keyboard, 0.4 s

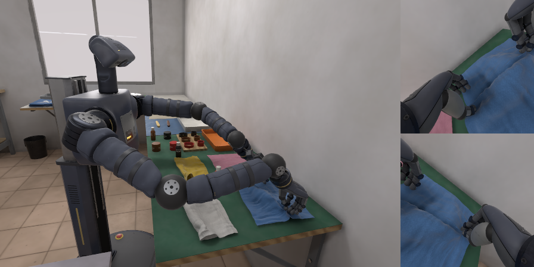R 326 485 627, 1 100 5, 95 -2 31, 0, tips 14 42 122, 22 48 125, 3 48 126, -13 47 121, -27 49 109. L 269 492 805, 3 100 -4, -99 3 -17, 40, tips 14 -20 125, 22 -75 125, 4 -75 126, -12 -75 122, -28 -77 110. Base. Camera 522, 1 33 95, 100 -3 0

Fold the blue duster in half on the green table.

L> a1 f7 index -1 0 0
